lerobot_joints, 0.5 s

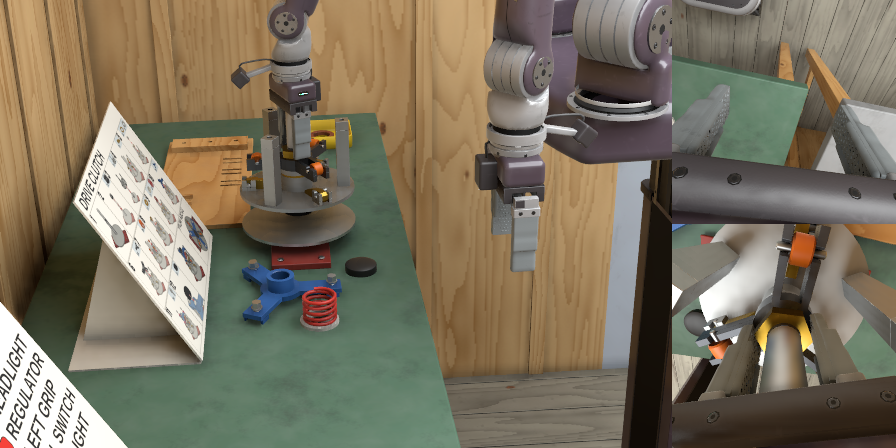R joints 9 38 33 82 0 27 152, 468 -253 173, 0 0 -100, 33 -94 0, 47. L joints 40 11 27 136 -1 6 -39, 230 329 250, 0 0 -100, 0 100 0, 94. Torso joints 837. Base. Camera 539 1545 856, -7 -90 -42, -100 9 -3
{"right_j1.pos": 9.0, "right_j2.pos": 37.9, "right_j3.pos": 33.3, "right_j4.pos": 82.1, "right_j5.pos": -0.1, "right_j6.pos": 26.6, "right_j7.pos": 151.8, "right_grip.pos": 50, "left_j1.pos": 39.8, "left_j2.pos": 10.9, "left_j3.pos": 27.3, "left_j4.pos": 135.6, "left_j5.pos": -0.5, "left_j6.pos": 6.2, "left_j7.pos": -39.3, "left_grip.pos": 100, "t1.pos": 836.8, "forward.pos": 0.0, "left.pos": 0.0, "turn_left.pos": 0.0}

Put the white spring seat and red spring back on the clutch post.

{"right_j1.pos": 9.1, "right_j2.pos": 36.1, "right_j3.pos": 33.0, "right_j4.pos": 83.2, "right_j5.pos": 0.7, "right_j6.pos": 28.1, "right_j7.pos": 152.5, "right_grip.pos": 66, "left_j1.pos": 39.8, "left_j2.pos": 11.0, "left_j3.pos": 27.3, "left_j4.pos": 135.6, "left_j5.pos": -0.6, "left_j6.pos": 6.2, "left_j7.pos": -39.2, "left_grip.pos": 100, "t1.pos": 836.9, "forward.pos": -0.2, "left.pos": 0.1, "turn_left.pos": 0.0}
